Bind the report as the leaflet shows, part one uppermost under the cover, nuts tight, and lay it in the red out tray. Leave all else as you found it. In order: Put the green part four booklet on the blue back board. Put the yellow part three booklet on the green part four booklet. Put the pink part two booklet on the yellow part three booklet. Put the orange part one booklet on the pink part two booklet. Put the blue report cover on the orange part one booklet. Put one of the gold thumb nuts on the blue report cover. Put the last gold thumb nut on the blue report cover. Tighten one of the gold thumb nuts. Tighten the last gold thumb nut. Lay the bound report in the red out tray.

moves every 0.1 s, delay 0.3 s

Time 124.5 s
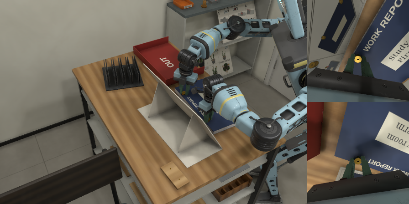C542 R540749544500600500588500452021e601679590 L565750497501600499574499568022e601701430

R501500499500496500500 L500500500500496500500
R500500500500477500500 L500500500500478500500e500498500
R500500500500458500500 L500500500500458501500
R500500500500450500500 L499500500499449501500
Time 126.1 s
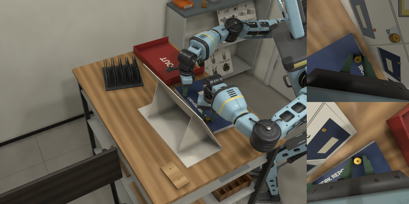C542 R540749544500600500482500598029e600683592 L565749497501600500401501515030e601704430

R500500500500447500500 L500500500500447501500
R500501500500448500500 L501501500500447500500
R500500500500447499500 L500500500499447500500e500503501
R500500500500447500500 L500500500499447501500
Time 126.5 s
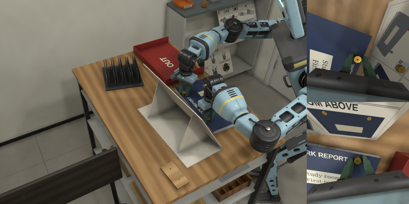C542 R540749544500600500411500546029e600684592 L565749497501600500427500431030e602705430

R500500500500447500500 L500500500499447501500
R500500500500447500500 L500500500500447501500e500502501
R500500499500447500500 L500500500500447501500
R500500500500448500500 L500500499499448501500
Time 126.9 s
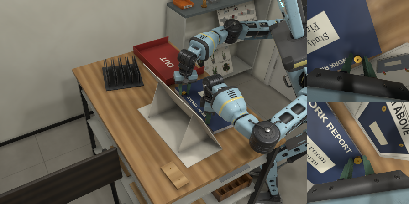C542 R540749544500600500402500478029e600685592 L565750497501600499489499401030e602707431

R500500501500447500500 L500500500499447500500e500502501
R500500500500447500500 L500500500499447501500
R500500500500447500500 L500500500499447501500
R500500500500447500500 L500500500500447501500
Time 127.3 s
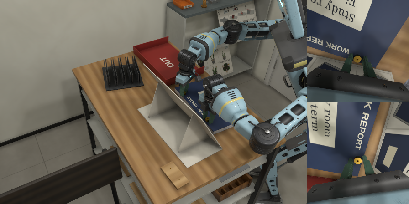C542 R540749544500600500448500414029e600686593 L565749497501600499564499423030e602708431

R500500500500451500500 L500500500500451501500e500503501
R500501500500469500500 L500500501499469500500
L500500500499489500500
R500500500 L500500500
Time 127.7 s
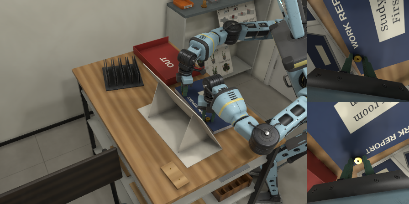C542 R540749544500600500533500406029e600687593 L565749497501600500600499501030e602710431

R500500500500500500471 L500500500500500500470
hold
R500500500
hold
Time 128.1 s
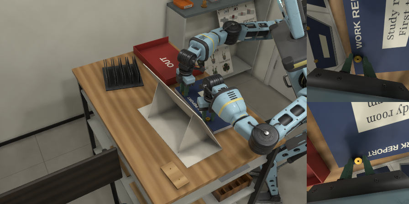C542 R540749544500600500542500409029e600687593 L565749497501600499599499511030e602710432

R500500501500504500500 L500500500501504500500
R500500501500523500500 L500500500501523500500
R500500501501543500500e501494498 L500500500501543499500
R500500501501552500500 L500500500501552499500
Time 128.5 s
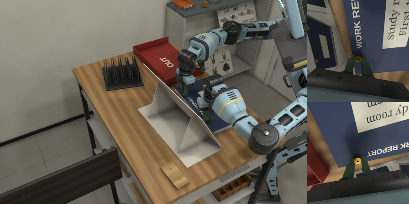C542 R540749544500600500542500409020e600687593 L565749497501600499599499511020e602710432

R500500500500553500500 L501500500501553499500
R500500501500554500500 L501500500500553499500e500494497
R500500501500554500500 L501500500500553499500
R500500501500554499500 L501500500500554498500
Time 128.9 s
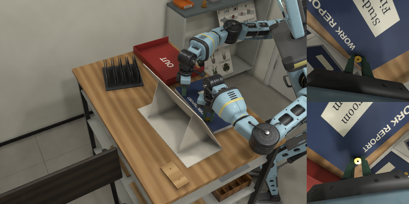C542 R540749544500600500480500402020e600686593 L565749497501600500586499449020e602709431

R500500500500553499500 L501500499500553498500
R500500500500553500500 L501500499500553498500
R500500500501554500500 L501500499500554498500e500495498
R500500501501553500500 L501500499500553498500
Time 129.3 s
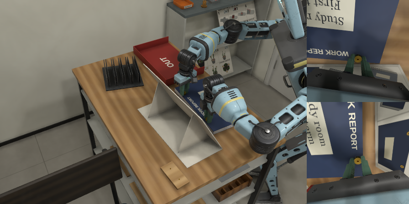C542 R540749544500600500410500456020e600685592 L565750497500600500513500401020e602707431

R500500501500553500500 L501500499500553499500
R500500500500553500500 L501500499501553499500
R500500500500554500500 L501500498501554498500e500494498
R500500500500553500500 L501500498500553498500
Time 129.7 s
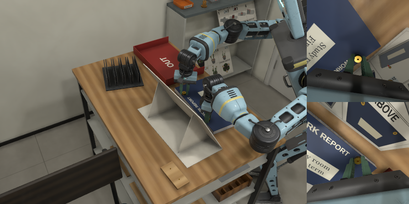C542 R540749544500600500403500525020e600685592 L565750497501600500445500417020e602706431

R500500500500554500500 L501500498500554499500
R500500500500554500500e500494497 L500500498500553499500
R500500500500554500500 L500500498500554498500
R500500500500553500500 L500500498500553498500e500495499
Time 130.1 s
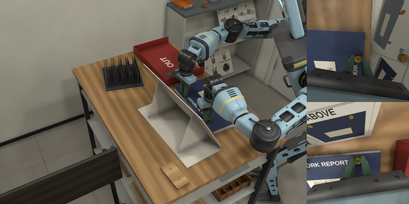C542 R540749544500600500461500592020e600684592 L565750497501600500400501493020e602704430

R500500500500553500500 L500500498500552499500
R500500500500554500500 L500500498500554499500
R500500500500553500500 L500500498500554499500
R500500500500553500500 L499500498500553499500
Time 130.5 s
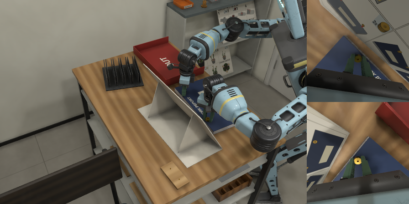C542 R540749544500600500531500595020e600682591 L565750497501600500420501560020e601703430

R500500500500554500500 L499500499500553499500e499496500
R500500500500554500500 L499500499500553499500
R500500500500554500500 L499500499500554499500
R500500500500553500500 L499500499501553499500
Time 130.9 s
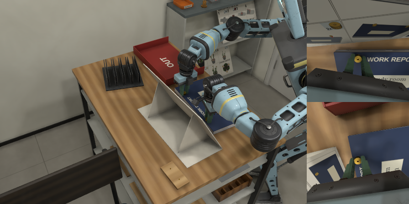C542 R540750544500600500594500533020e601680590 L565750497501600500499500600020e601702430

R500500500500549500500 L499500499501549499500e500495499
R500500500500531500500 L499500499501531500500
L499500500500511500500
hold
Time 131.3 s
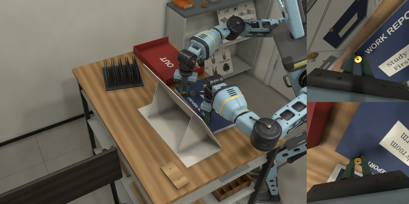C542 R540750544500600500590500456020e601679589 L565750497501600499570499571020e601701430

hold
R500499500499500500510 L500500500500499500510
L500500500500499500509
R500500500500500500500 L500500500
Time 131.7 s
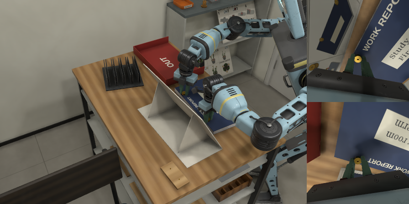C542 R540750544500600500585500448020e601679589 L565750497501600499577499564020e601700430

R500500500
R500500500500488500500 L500500500500488500500
R500500500500466500500 L500500500500467500500
R500501500500452500500 L500500500499452501500
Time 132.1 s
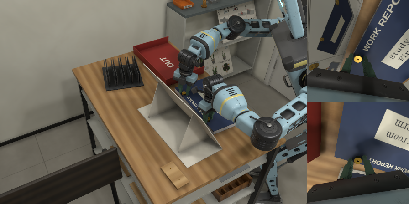C542 R540749544500600500585500448030e601679589 L565750497501600499577499564029e601700430

R499500501500448500500 L500500500499447501500
R500500501500447500500 L500500500500447501500e500500500
R500500500500447500500 L500500500499447501500
R500500499500446500500 L500500500499446501500
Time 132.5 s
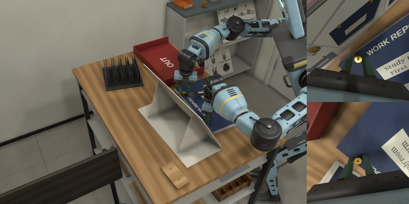C542 R540749544500600500600500509030e601680590 L565750497501600499523500597029e601702430

R500500499500447500500 L500500500500447501500
R500501500500447500500 L500500500500447500500e500500500
R500500501500447501500 L500500500499447500500
R500500500500447501500 L500500500499447501500
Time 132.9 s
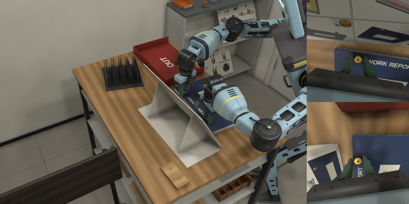C542 R540749544500600500569500572030e600682591 L565750497501600500454501589029e601703430

R500500500500447500500 L500501500499447501500
R500500500500447500500e500499500 L500500500499447501500
R500500500500447500500 L500500500499447500500
R500500500500447500500 L500500500500447500500e500502501
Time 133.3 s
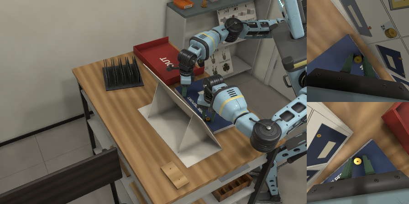C542 R540749544500600500495500600030e600683592 L565750497501600500404501528029e602703430

R500501500500446500500 L500500500499446501500
R500500500500447500500 L500500500499446501500
R500500500500447500500 L500500500499447501500e500501500
R500500500500447500500 L500500500499447501500
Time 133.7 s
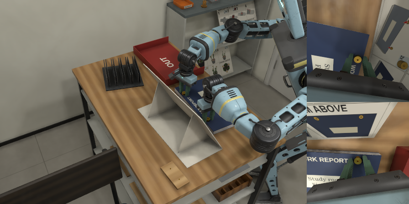C542 R540749544500600500418500557030e600684592 L565750497501600499420501440029e602705430

R500500500500446500500 L500500500500446501500
R500500500500446500500 L500500500500446501500
R500500500500447500500 L500500499499446501500e500502501
R500500500500447500500 L500500500499447500500
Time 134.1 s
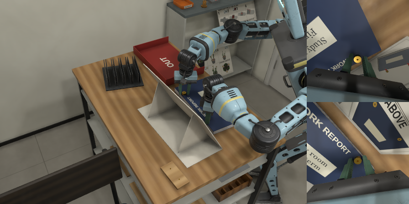C542 R540749544500600500400500490030e600685592 L565750497501600499477499403029e602706431

R500500500500446500500 L500500500500446501500
R500501500500447500500 L500501500499447501500e501503500
R500500500500447500500 L500500500499447501500
R500500500500447500500 L500500500499447501500
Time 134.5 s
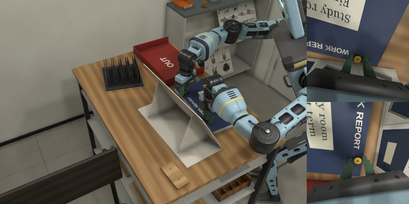C542 R540749544500600500439500421030e600686593 L565750497501600499556499417029e602708431

R500500500500447500500 L501500500500447501500
R500500500500459500500 L500500500500459501500e500502500
R500500500500481500500 L500500500500481500500
R500500500500495500500
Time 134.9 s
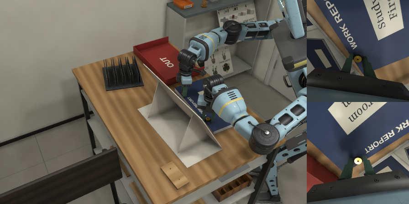C542 R540749544500600500516500401030e600687593 L565750497501600499599499484029e602710432

hold
R500500500501500500470 L500500500500500500471
hold
hold
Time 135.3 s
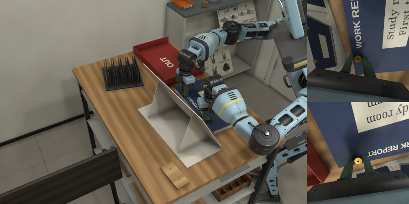C542 R540749544500600500542500409030e600688593 L565750497501600500599499511029e602710431

hold
R500500501500513500500 L500500500500512500500
R500500501500534500500 L500500500500534500500
R500500501500549500500e500495499 L500500500500549499500
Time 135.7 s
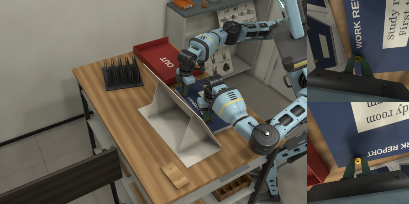C542 R540749544500600500542500409019e600688593 L565750497501600500599499511019e602710431

R500500501500553500500 L500500500501553499500
R500500500500554500500 L501500500501553499500
R500500500500554500500 L501500500500553499500e499494499
R500500501500554500500 L501500500500554498500
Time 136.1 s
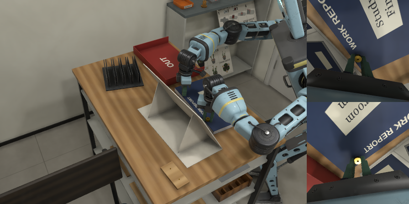C542 R540749544500600500480500402018e600686592 L565750497501600500586499450019e602709431

R500500501500553500500 L501500500500553498500
R500500501500554500500 L501500500500553499500
R500500500500553500500 L501500499500554499500
R500500500500554500500 L501500499500554498500e500494498
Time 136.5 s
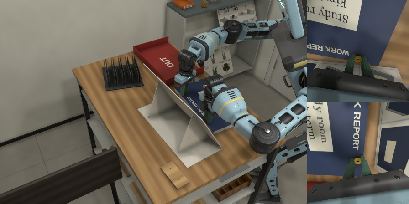C542 R540749544500600500415500448018e600686592 L565750497501600500523500403019e602707431

R500500500500554500500 L501500499500553498500
R500500500500554500500 L501500499500554499500
R500500500500553500500 L501500499501554499500
R499500500500554500500 L500500499501554499500
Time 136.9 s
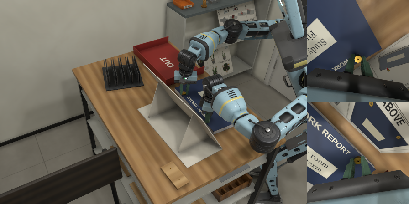C542 R540750544500600500403500526018e600685592 L565750497501600500445500416019e602706431

R499500500500554500500 L500500499500553499500e499494499
R499500500500553500500e501495498 L500500498500553499500
R499500500500553500500 L500500498500554498500
R499500500500554500500 L500500498500553498500
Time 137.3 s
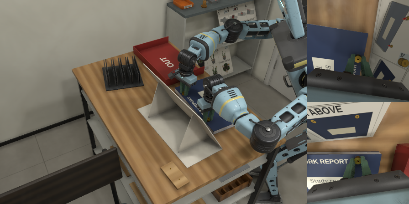C542 R540750544500600500444500583018e600684592 L565750497501600500404500473019e602705430

R499500501500554500500 L500500499500553499500
R499500501500553500500 L500500499500553499500
R499500501500554500500 L500500499500554499500e499495500
R499500500500554500500 L499500499500553499500
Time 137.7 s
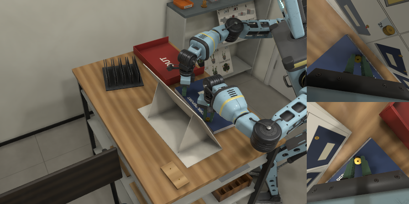C542 R540750544500600500531500595018e600682591 L565750497501600500420501560019e602703430

R499500500500553500500 L499500499500553499500
R499500500500553500500 L499500499500553499500
R500500501500554500500 L499500499500554499500
R500500501500553500500e501494497 L499500499500554499500e499495500
